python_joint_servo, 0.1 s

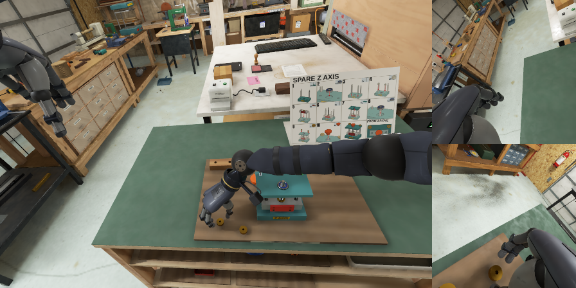R joints 46 16 -72 64 81 -49 -53, 521 8 44, 0 0 -100, 10 99 0, 40, tips 15 20 125, 24 75 125, 6 75 125, -10 40 66, -21 39 59. L joints 85 45 -56 102 62 -97 46, 584 222 497, 0 0 -100, -100 0 0, 96, tips 15 12 123, 21 -106 124, 4 -106 125, -13 -107 122, -28 -104 102. Torso joints 906. Base. Camera 188 97 646, 72 -26 -64, -44 -89 -13
right.servo_j([0.810, 0.286, -1.249, 1.116, 1.407, -0.854, -0.923])
right.gripper.move(0.040)
right.move_thumb(0.015, 0.020, 0.125)
right.move_index(0.024, 0.075, 0.125)
right.move_middle(0.006, 0.075, 0.125)
right.move_ring(-0.010, 0.040, 0.066)
right.move_little(-0.021, 0.039, 0.059)
left.servo_j([1.478, 0.790, -0.978, 1.779, 1.090, -1.685, 0.809])
left.gripper.move(0.096)
left.move_thumb(0.015, 0.012, 0.123)
left.move_index(0.021, -0.106, 0.124)
left.move_middle(0.004, -0.106, 0.125)
left.move_ring(-0.013, -0.107, 0.122)
left.move_little(-0.028, -0.104, 0.102)
torso.move(0.906)
base.move(0.000, 0.000, 0.000)

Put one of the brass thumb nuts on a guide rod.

right.servo_j([0.796, 0.268, -1.245, 1.073, 1.415, -0.839, -0.961])
right.gripper.move(0.032)
right.move_thumb(0.015, 0.024, 0.125)
right.move_index(0.024, 0.071, 0.125)
right.move_middle(0.006, 0.070, 0.125)
right.move_ring(-0.010, 0.041, 0.066)
right.move_little(-0.021, 0.039, 0.060)
